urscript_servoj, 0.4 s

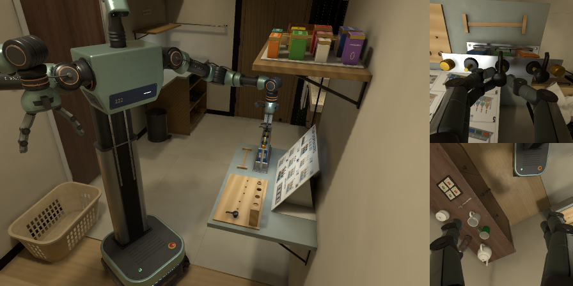R joints 27 99 126 -67 106 127, 331 -395 490, 0 0 -100, 0 100 0, 126, tips 0 -75 146, 12 74 147, -12 74 147. L joints 9 64 81 64 -94 -71, 432 597 212, 0 -2 -100, -46 89 -2, 14, tips 0 15 144, 12 -16 146, -12 -16 146. Torso joints 837. Base. Camera 1116 -590 882, -58 64 -51, 73 68 3
servoj([0.4648, 1.7347, 2.1984, -1.1622, 1.8516, 2.2181]) # right
rq_move(0) # right
set_thumb([0.000, -0.075, 0.146]) # right
set_index([0.012, 0.074, 0.147]) # right
set_middle([-0.012, 0.074, 0.147]) # right
servoj([0.1548, 1.1249, 1.4057, 1.1235, -1.6490, -1.2416]) # left
rq_move(227) # left
set_thumb([0.000, 0.015, 0.144]) # left
set_index([0.012, -0.016, 0.146]) # left
set_middle([-0.012, -0.016, 0.146]) # left
set_torso([0.837])
set_base([0.000, 0.000, 0.0000])

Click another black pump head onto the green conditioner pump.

servoj([0.1408, 1.1206, 1.3994, 1.1088, -1.6352, -1.2535]) # left
rq_move(255) # left
set_thumb([0.000, -0.014, 0.128]) # left
set_index([0.012, 0.012, 0.132]) # left
set_middle([-0.012, 0.011, 0.133]) # left
set_base([0.000, 0.000, 0.0001])
